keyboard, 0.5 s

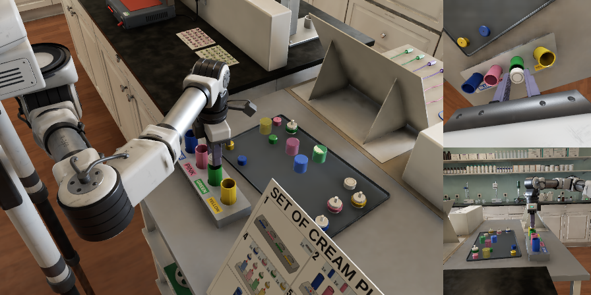R -37 671 709, -1 100 0, 32 0 -95, 28. Base. Camera 1654, -2 67 74, 100 3 0

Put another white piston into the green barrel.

> d1 f17 w1 x10
